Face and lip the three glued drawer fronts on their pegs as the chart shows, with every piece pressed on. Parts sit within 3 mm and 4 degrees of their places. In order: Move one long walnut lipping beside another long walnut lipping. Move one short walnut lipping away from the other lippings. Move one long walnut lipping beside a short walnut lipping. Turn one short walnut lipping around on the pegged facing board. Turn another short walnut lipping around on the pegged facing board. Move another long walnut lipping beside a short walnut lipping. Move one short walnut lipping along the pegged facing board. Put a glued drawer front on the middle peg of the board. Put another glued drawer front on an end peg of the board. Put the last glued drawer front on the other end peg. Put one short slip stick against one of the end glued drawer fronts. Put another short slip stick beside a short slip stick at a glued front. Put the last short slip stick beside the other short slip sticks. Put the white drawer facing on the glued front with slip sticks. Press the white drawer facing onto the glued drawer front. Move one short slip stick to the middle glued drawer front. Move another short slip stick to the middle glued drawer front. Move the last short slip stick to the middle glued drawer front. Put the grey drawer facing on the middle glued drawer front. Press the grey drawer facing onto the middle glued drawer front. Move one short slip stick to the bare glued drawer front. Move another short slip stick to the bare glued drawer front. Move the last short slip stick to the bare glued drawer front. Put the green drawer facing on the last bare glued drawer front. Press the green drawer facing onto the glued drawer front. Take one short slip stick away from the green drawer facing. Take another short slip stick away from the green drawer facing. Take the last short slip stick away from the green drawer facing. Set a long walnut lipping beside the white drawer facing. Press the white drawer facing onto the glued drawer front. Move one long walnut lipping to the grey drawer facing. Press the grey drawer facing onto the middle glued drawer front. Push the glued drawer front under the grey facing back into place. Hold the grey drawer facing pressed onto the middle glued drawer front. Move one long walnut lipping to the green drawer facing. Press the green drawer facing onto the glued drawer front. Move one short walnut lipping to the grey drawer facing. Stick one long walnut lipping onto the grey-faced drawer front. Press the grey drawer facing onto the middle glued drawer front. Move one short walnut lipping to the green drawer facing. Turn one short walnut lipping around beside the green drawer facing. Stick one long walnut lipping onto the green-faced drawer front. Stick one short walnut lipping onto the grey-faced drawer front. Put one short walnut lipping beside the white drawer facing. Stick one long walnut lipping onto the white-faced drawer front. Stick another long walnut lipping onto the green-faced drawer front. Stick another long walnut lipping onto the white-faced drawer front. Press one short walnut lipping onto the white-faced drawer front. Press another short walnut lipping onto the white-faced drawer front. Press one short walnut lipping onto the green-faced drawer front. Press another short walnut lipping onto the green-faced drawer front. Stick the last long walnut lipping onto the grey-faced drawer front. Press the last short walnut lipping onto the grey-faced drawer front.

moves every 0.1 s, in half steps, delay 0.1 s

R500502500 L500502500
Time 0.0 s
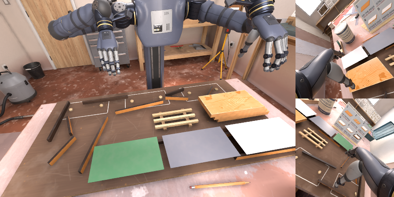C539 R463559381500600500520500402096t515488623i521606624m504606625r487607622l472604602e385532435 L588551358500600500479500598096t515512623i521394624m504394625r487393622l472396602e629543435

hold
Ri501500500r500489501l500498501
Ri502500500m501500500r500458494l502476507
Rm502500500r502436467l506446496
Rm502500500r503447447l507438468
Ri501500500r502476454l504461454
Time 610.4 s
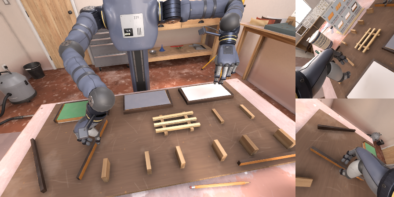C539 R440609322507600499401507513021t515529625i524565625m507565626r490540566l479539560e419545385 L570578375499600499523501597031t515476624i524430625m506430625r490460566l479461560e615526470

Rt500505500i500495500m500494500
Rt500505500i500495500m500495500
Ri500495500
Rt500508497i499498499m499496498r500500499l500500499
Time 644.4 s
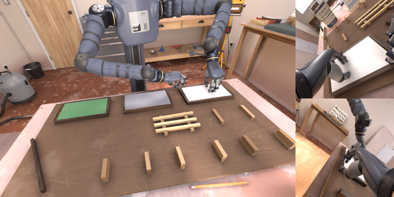C539 R538608410547588511585452520019t515537622i524570625m506570625r490540566l479539559e419564403 L577608400499600500486500599032t515477624i524430625m507430625r490460566l478461559e611526488

Rt500497501 Lt499500500i499500500m500500501r500499500l501500500
Rt500495502 Li501499500
R502504499t500491502i500502500m500502500 L503508501m500499501r500500501
R495494498t500489502 L503496501m500499500l500500501
R487484495t500489501 L504482505i500499500
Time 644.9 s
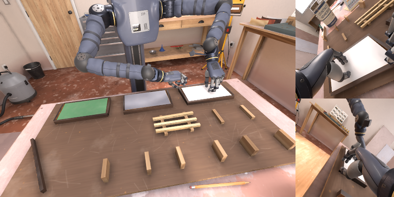C539 R539608410547588511585452520024t515532623i524570625m506571625r490540566l479539559e419564403 L577608401499600500486500599029t516476624i524431625m506431625r490459566l479461559e611526488

R491482491498500505500t500494501 L514480520495500498500
R498486483496498511500 L523490538490500498500
R511490477496496515500e529456477 L533500549487500500500
R519496471494498521500e540450476 L537504553486500498500
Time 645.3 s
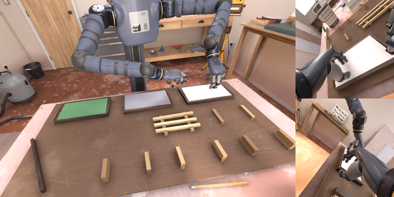C539 R537604408543589510587455521035t515522624i524572625m506572625r490540566l479539559e418559401 L580604405501600496486504599031t515476624i524430625m506430625r490460566l479461560e613525495

R520498468493498523500e546454480 L537504553486500498500
R518496469495496522500e548460485 L532504551487500500500
R516496470495496522500 L524512540491500500500
R518496469493496521500 L517520525493500499500
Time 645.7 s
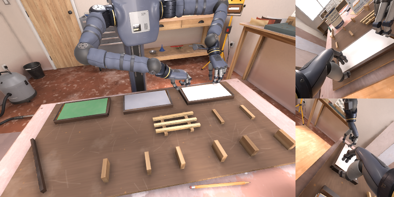C539 R540603401528596508592471525035t515522625i524572625m506572625r490540566l479539559e428550397 L588604416502599486486514598031t515476624i524430625m506430625r490460566l479461560e616528513

R520498468493496521500 L508518512
R520498468493498521500
R518498469493498521500
R516498470493496521500
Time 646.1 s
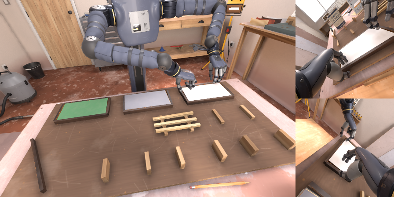C539 R544603394512599503595487528035t515522625i524572625m506572625r490540566l479539559e439544396 L590607419502598482486518597031t515476624i524430625m506430625r490460566l479461560e616530517

R517500472494496521500
R518502473494498519500
R512514483495498513500
R505522493
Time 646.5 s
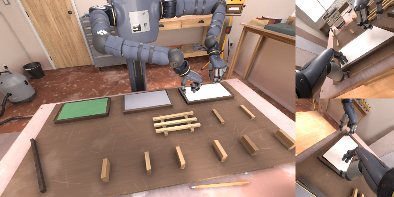C539 R547602387496600499595505531035t515522625i524572625m506572625r490540566l479539559e453540398 L590607419502598483486518597031t515476624i524430625m506430625r490460566l479461560e616529517

R501518497498500501500
R499510498
L500502500
hold
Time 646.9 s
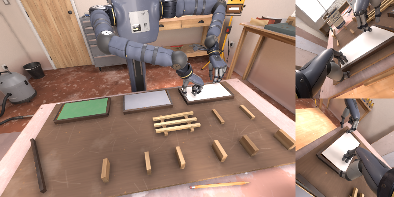C539 R547605386494600498595506531035t515522625i524572625m506572625r490540566l479539559e454541399 L590607419502598483486517597031t515476624i524430625m506430625r490460566l479461560e616529517

hold
hold
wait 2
R500500500
hold
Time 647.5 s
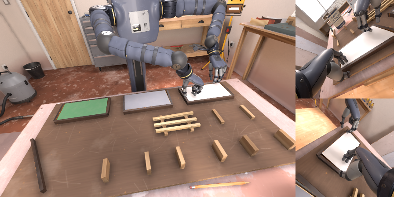C539 R547605386494600498595506531035t515522625i524572625m506572625r490540566l479539559e454542399 L590607419502598483486518597031t515476624i524430625m506430625r490460566l479461560e616529517

hold
hold
R500506500 L499506503
R500510500 L499510507
R500512500 L499512507
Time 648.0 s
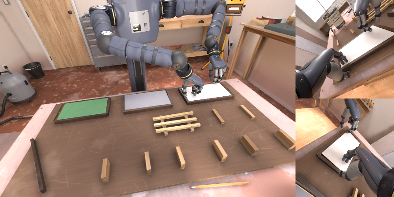C539 R547606386494600498595506531035t515522625i524572625m506572625r490540566l479539559e454542399 L590607419502598483486517597031t515476624i524430625m506430625r490460566l479461560e616530517

R500512500 L498512505
R500512500 L499512503
R500512500 L499512503
L500512504
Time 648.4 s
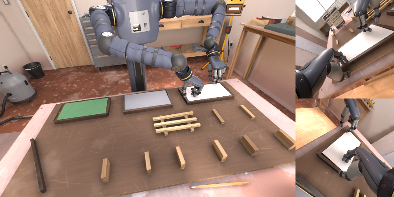C539 R547608386494600498595506531035t515522625i524571625m506572625r490540566l479539559e454543399 L590609420502598482486518597031t515476624i524430625m506430625r490460566l479461560e616530518

L500512504
L500512504i500501500m500501501
Ri500501501 L499512507
L499512507m500502501
